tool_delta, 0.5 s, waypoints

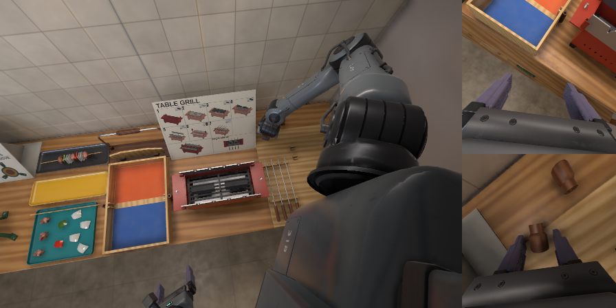R 180 904 467, 12 92 37, 95 0 -30, 50. L -180 751 -145, -24 84 49, 85 -6 52, 94. Base. Head -69 69. Camera 933, 0 93 36, 100 0 0

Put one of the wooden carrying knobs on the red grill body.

R500500501500500500470 L500500500 B500500500
